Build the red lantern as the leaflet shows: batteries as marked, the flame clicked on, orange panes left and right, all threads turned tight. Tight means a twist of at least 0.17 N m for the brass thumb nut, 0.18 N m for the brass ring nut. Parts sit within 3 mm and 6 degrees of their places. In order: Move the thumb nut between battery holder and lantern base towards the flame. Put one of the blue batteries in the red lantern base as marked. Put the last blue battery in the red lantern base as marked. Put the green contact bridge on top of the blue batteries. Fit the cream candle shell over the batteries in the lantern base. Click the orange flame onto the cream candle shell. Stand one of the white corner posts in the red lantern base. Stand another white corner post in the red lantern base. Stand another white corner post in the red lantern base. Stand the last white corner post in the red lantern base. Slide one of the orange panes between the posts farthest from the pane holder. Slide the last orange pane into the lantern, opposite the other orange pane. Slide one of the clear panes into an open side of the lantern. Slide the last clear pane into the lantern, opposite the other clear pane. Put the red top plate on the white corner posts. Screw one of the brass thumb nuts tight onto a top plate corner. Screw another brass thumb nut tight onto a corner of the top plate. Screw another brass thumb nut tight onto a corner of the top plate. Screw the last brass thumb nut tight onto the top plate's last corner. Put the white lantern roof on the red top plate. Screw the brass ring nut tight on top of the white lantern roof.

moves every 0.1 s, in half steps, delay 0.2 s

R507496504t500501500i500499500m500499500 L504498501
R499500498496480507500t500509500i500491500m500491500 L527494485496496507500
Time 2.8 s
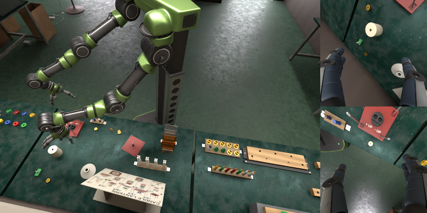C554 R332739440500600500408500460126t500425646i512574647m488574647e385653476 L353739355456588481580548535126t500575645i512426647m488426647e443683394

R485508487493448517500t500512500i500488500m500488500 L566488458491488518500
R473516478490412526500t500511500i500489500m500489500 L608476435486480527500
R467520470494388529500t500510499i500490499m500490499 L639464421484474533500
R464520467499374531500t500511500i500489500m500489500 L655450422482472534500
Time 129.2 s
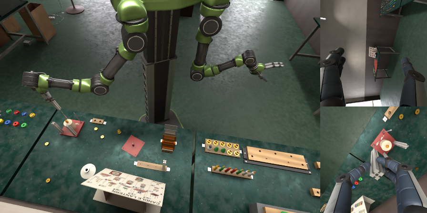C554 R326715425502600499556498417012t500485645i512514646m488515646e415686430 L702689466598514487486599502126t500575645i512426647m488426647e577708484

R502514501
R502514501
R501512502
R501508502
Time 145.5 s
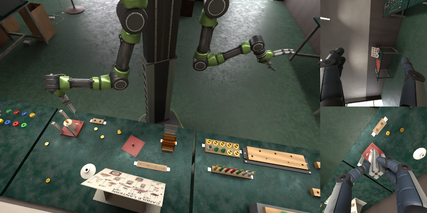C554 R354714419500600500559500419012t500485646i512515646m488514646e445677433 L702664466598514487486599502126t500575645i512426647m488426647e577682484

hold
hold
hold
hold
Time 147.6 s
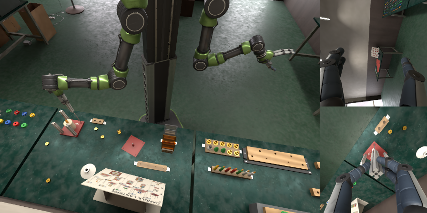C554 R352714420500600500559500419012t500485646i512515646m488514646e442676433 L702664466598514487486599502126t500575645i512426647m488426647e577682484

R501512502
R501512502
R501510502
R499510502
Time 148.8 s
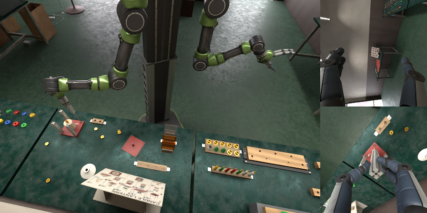C554 R352719420501600501560501420012t500485646i512515646m488514646e442676433 L702664466598514487486599502126t500575645i512426647m488426647e577682484

R501562502
R499582502
R499600502
R499610502500500500500
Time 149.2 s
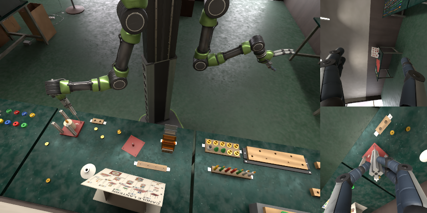C554 R352725420501600502560500420012t500485646i512515646m488514646e443677433 L702664466598514487486599502126t500575645i512426647m488426647e577682484

R501614502
R502610501
R504596501
R502580501
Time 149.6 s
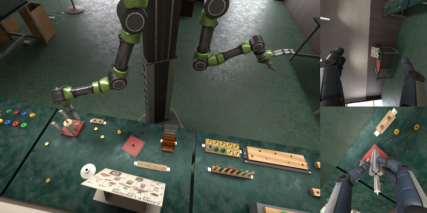C554 R352743420502600502560500420012t500485646i512515646m488514646e442677433 L702664466598514487486599502126t500575645i512426647m488426647e577682484

R501560502
R501546502
R501528502
hold
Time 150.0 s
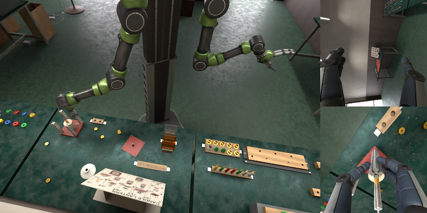C554 R352755420502600502560500420012t500486646i512515646m488514646e440676432 L702664466598514487486599502126t500575645i512426647m488426647e577682484

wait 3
Rt500504499i500497499m500497499
Rt500499500i500499500m500499500
Rt500498500i500502500m500502500
Rt500497500i500503500m500503500
Rt500496500i500504500m500504500
Rt500495500i500505500m500505500
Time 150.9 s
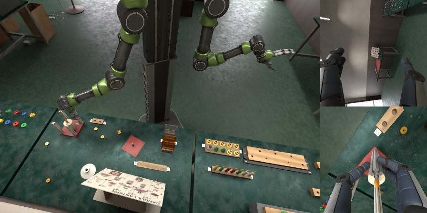C554 R352758420501600502560501420013t500485646i512516646m488515647e439675432 L702664466598514487486599502126t500575645i512426647m488426647e577682484

hold
Ri500501500m500502500
hold
hold
R500490500
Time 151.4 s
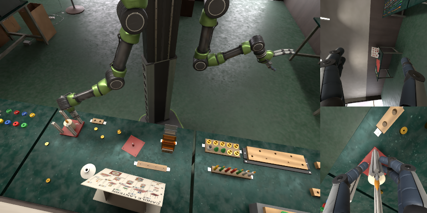C554 R352758420501600502560501420024t500479646i512521646m488520646e439675432 L702664466598514487486599502126t500575645i512426647m488426647e577682484

R500476500
R502462501
R501454502
R505444497
R509432490500496500500
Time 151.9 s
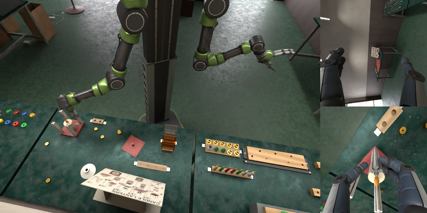C554 R352755420501600502560501420024t500479646i512520646m488520647e440676432 L702664466598514487486599502126t500575645i512426647m488426647e577682484

R528424468500490500500
R557422437501478498500
R588434409501466498500
R611454388499456498500
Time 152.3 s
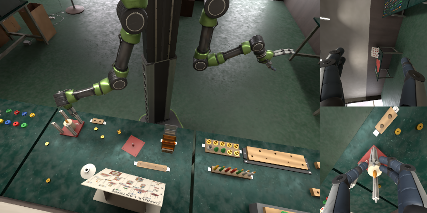C554 R353746419501600502561501421024t500478646i512520646m488520647e444677433 L702664466598514487486599502126t500575645i512426647m488426647e577682484

R625476382498450499500
R634492380498446499500
R641502384499444498500
R646506390499444498500
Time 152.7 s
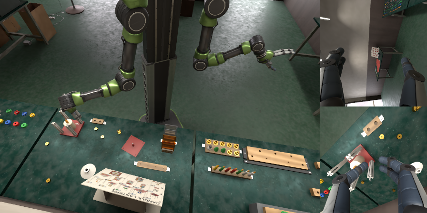C554 R368737403501600502576501435024t500478646i512520646m488520647e456680433 L702664466598514487486599502126t500575645i512426647m488426647e577682484

R650508395499442498500
R655508403497440497500
R659508410497438497500
R665508418497436497500
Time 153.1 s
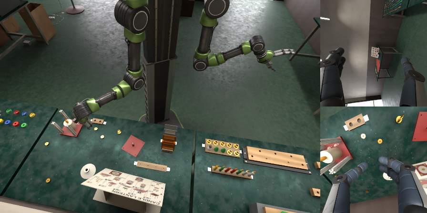C554 R391737385500600502592501461024t500478646i512520646m488520647e467682437 L702664466598514487486599502126t500575645i512426647m488426647e577682484

R669508425497434497500
R671508434497432497500
R672508443497430497500
R676508450499430498500
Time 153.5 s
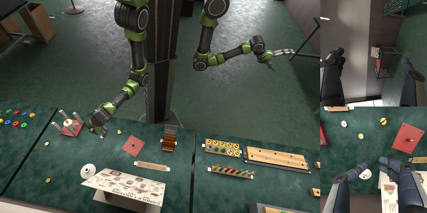C554 R416739371500600502600500494024t500478646i512520646m488520647e474682445 L702664466598514487486599502126t500575645i512426647m488426647e577682484

R679508462499428498500
R682508469499428498500
R683508479497426497500
R684508488497426497500
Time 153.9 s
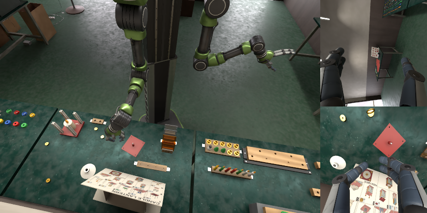C554 R440739363500600502596500527024t500478646i512520646m488520647e475682452 L702664466598514487486599502126t500575645i512426647m488426647e577682484

R684510496499426498500
R684510505499426498500
R684508511499426496500
R684508519499426496500
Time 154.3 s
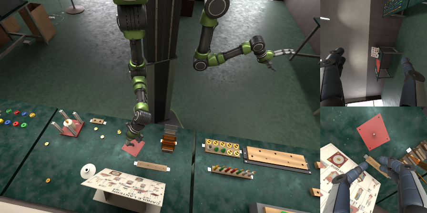C554 R472741359499600501575500566024t500478646i512520646m488520647e471681455 L702664466598514487486599502126t500575645i512426647m488426647e577682484

R680508526499428496500
R672508530499432498500
R649514532501442498500
R615522527501456498500
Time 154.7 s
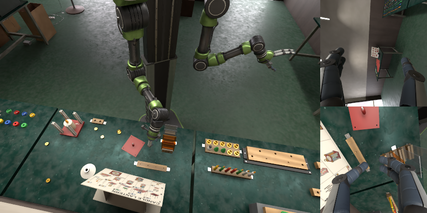C554 R501742361499600500544500590024t500478646i512520646m488520647e468682453 L702664466598514487486599502126t500575645i512426647m488426647e577682484

R576524519501472496500
R540518513
R517510507
hold
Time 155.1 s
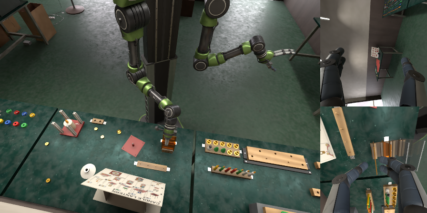C554 R521745366499600500518500598024t500478646i512520646m488520647e469682448 L703664466598514487486599502126t500575645i512426647m488426647e577682484

hold
hold
hold
hold
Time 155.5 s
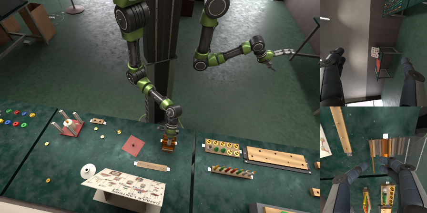C554 R523746366500600500516500599024t500478646i512520646m488520647e469682448 L703664466598514487486599502126t500575645i512426647m488426647e577682484

hold
hold
R498498501
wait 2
R494512498499502502500t500505500i500496500m500495500
R492524498
R492534498i500495500
R494536498t500503499i500498500
R496536501t500507498i500496499m500496499
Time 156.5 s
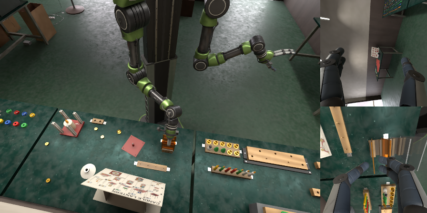C554 R523747366500600500516500599019t500482646i512518646m488517647e469682448 L703664466598514487486599502126t500575645i512426647m488426647e577682484

R498530501t500501500i500499500m500499500
R497522503
Rt500497501
hold
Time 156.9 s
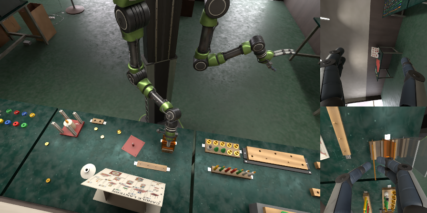C554 R522753366499600500517500599010t500487645i512514646m488514646e470682447 L703664466598514487486599502126t500575645i512426647m488426647e577682484

hold
hold
Rt500505500i500496500m500496500
hold
Rt500505500i500496500m500495500
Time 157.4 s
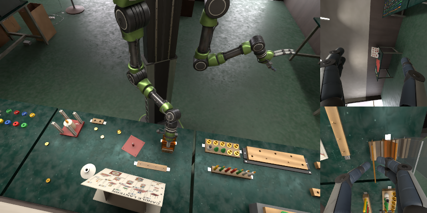C554 R522755366500600500517500599013t500484646i512515646m488514646e470682447 L703664466598514487486599502126t500575645i512426647m488426647e577682484

Rt500505500i500495500m500495500
Rt500505500m500495500
Rt500505500i500495500m500495500
R498490499t500501500i500495500m500500499
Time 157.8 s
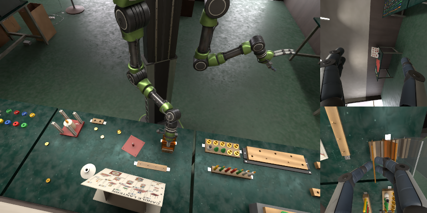C554 R522755366500600500517500599002t500490646i512510646m488509647e470682447 L703664466598514487486599502126t500575645i512426647m488426647e577682484

R498476501t500508496i500495497m500494497
R498460501t500516491i500489494m500488494
R499452502t500522487i500485492m500483492
R499446502
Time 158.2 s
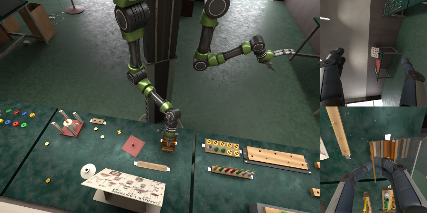C554 R522753366500600500517500599000t500492646i512508647m488508646e470682447 L703664466598514487486599502126t500575645i512426647m488426647e577682484

R499446502t500519490
R498446501
R496446499500502500500
R481448495500506500500
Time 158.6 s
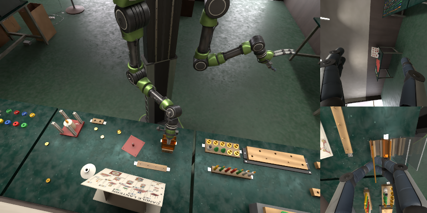C554 R522745366500600500517500599000t500494645i512508646m488508646e469682448 L703664466598514487486599502126t500575645i512426647m488426647e577682484

R456452487500512500500
R419458477501522498500
R381464466501534498500
R351468460499542498500
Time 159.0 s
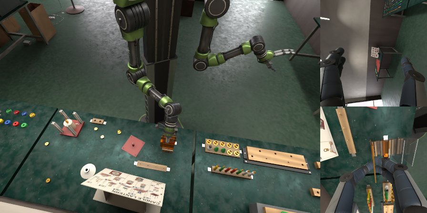C554 R520738365500600500519500598000t500493645i512508646m488508646e468682449 L703664466598514487486599502126t500575645i512426647m488426647e577682484

R334472461498546499500
R327472463498548499500
R324472469500548500500
R322472474500548500500
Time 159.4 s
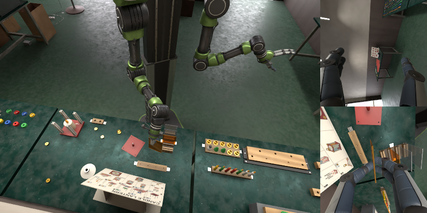C554 R497732358502600500541500591000t500493645i512508646m488508646e468682453 L702664466598514487486599502126t500575645i512426647m488426647e577682484

R323472481500548500500
R320472488500548500500
R321472495500548500500
R319470500500546500500
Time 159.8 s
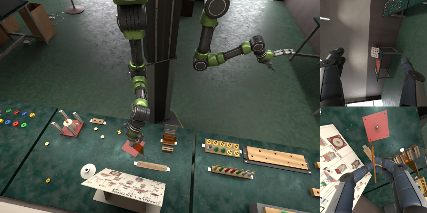C554 R470728354503600500563498577000t500493645i512508646m488508646e472682453 L703664466598514487486599502126t500575645i512426647m488426647e577682484

R319472507502544501500
R319472515502544501500
R321472524502542501500
R323470531502540501500
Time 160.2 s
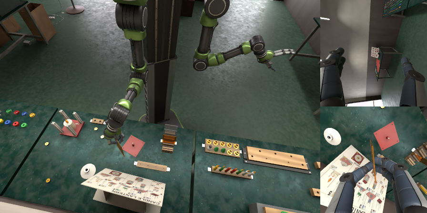C554 R442723353504600499580497559000t500493645i512508646m488508646e474682447 L702664466598514487486599502126t500575645i512426647m488426647e577682484

R323470537502538501500
R325472546502538499500
R327472553502536499500t500518490i500484492
R331472562502534499500
